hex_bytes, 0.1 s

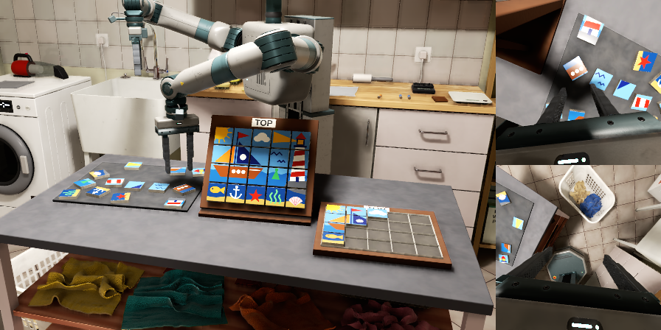R -434 310 1939, 0 100 0, -17 0 98, 128. L -216 539 1439, 0 100 0, -92 0 -38, 60. Base. Camera 610, 0 35 94, 100 0 0

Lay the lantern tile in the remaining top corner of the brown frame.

8008008008008008000007337268258017FD86A87B800800800
